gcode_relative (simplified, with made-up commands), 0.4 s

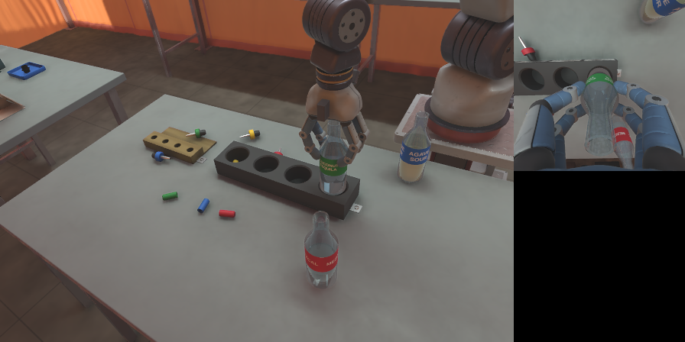R 622 -188 142, 0 0 -100, 0 100 0, 37, tips 19 -26 145, 18 27 146, -18 25 145, -18 -24 145. Base. Camera 1123 28 582, -58 -48 -66, -54 83 -13

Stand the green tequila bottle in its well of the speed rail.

G91 G1 X0.2 Y-0.2 Z-31.6 A0.0 B0.0 C0.0 S22.3
